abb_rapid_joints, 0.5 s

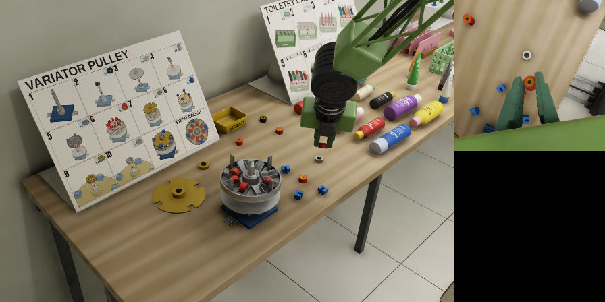R joints 9 39 106 -39 28 -92, 861 -202 882, 16 -32 -93, -89 -45 0, 18. Torso joints 567. Base. Camera 486 640 1495, 50 -64 -58, -79 -62 0
MoveAbsJ [9.2,38.8,106.0,-39.1,27.9,-92.1], vmax, fine, tool0;
g_MoveTo 18.5;
Set_torso [567.1];
Set_base [0.0,0.0,0.0];

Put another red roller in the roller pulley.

MoveAbsJ [9.7,39.2,98.1,-2.4,41.2,-135.5], vmax, fine, tool0;
g_MoveTo 9.5;
Set_base [-0.1,0.0,0.0];
